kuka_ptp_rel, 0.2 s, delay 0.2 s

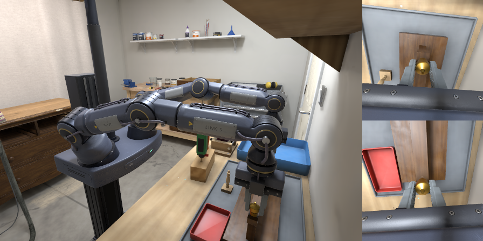R joints -8 75 -7 21 -13 86 97, 697 -148 143, 0 1 -100, 100 1 0, 25. L joints -5 75 1 21 -21 87 -83, 699 173 143, 0 0 -100, 100 1 0, 25. Torso joints 581. Base. Camera 722 -597 542, -46 82 -33, 88 48 -1

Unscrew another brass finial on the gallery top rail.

R: PTP_REL {A1 0.37, A2 0.20, A3 1.77, A4 -0.48, A5 -1.58, A6 0.40, A7 -22.24}
R: GRIP(16.5)
L: PTP_REL {A1 -0.32, A2 0.13, A3 -1.94, A4 -0.25, A5 1.87, A6 0.08, A7 22.70}
L: GRIP(16.5)
